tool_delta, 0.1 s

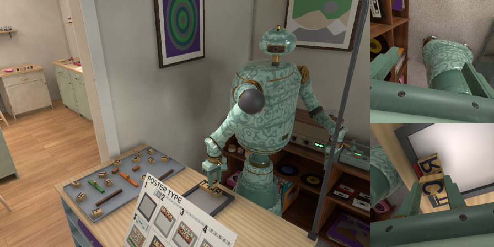R 107 776 1000, 1 100 1, -81 1 -59, 39. L 792 872 1251, 0 100 0, -76 0 -65, 110. Base. Camera 1711, -2 42 91, 100 4 0

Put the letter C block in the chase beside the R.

R540497508500500488491 L500500500500500500500 B500500500
